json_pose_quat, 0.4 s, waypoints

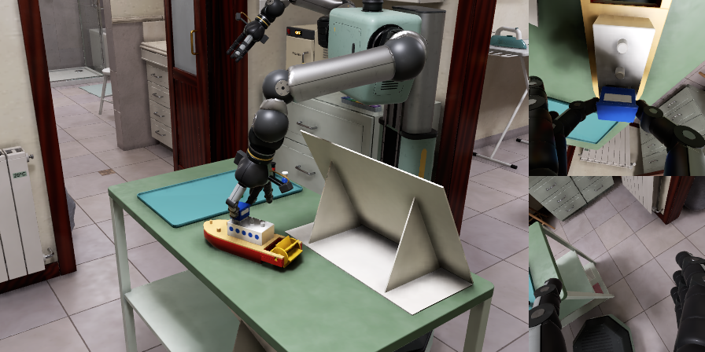R 371 -466 303, 68 4 -73, -15 -97 -20, 126, tips 0 -75 145, 23 74 147, 0 74 147, -23 74 147. L 603 468 108, 20 -29 -93, 78 62 -3, 34, tips 0 27 144, 23 -87 141, 0 -25 146, -23 -78 145. Base. Camera 900 1587 654, -28 -88 -37, -95 30 1
{"right": {"position": [0.371, -0.466, 0.303], "rotation": [0.063, -0.924, 0.108, -0.360], "gripper": 0.126, "thumb": [0.000, -0.075, 0.145], "index": [0.023, 0.074, 0.147], "middle": [0.000, 0.074, 0.147], "ring": [-0.023, 0.074, 0.147]}, "left": {"position": [0.603, 0.468, 0.108], "rotation": [0.157, 0.426, 0.886, -0.090], "gripper": 0.034, "thumb": [0.000, 0.027, 0.144], "index": [0.023, -0.087, 0.141], "middle": [0.000, -0.025, 0.146], "ring": [-0.023, -0.078, 0.145]}, "base": [0.000, 0.000, 0.000]}

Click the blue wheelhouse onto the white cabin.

{"right": {"position": [0.371, -0.467, 0.303]}, "left": {"position": [0.603, 0.469, 0.099], "rotation": [0.160, 0.426, 0.886, -0.091], "gripper": 0.019, "thumb": [0.000, 0.007, 0.137], "index": [0.023, -0.088, 0.141], "middle": [0.000, 0.006, 0.133]}}
